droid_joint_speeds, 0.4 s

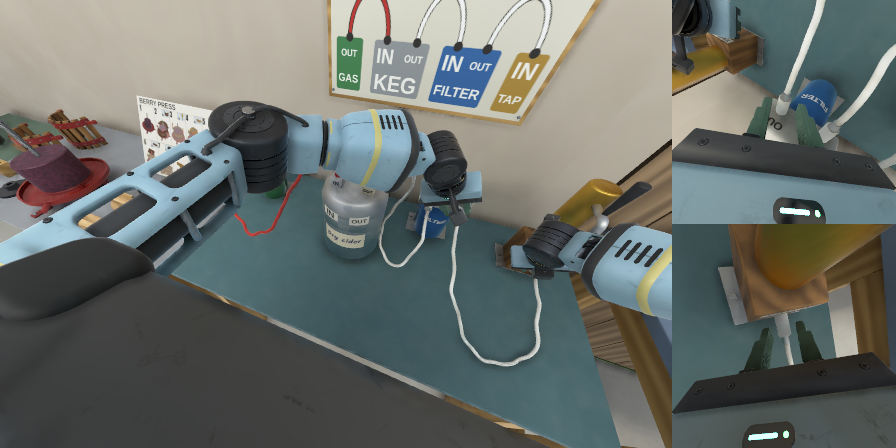R joints 110 36 -120 78 57 -64 56, 632 -357 72, 37 -41 -83, 0 -90 44, 34. L joints 114 3 -102 67 85 -46 -106, 627 -108 206, 37 -44 -82, 1 88 -47, 34. Torso joints 438. Base. Camera 168 28 605, 60 23 -77, 37 -93 0

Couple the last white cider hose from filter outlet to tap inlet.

[0.24, 0.19, -0.05, 0.63, -0.04, -0.30, 0.29, 0.70, 0.40, 0.23, -0.05, 0.77, -0.31, -0.34, 1.00, 0.69, 0.000, 0.000, 0.000, 0.000]
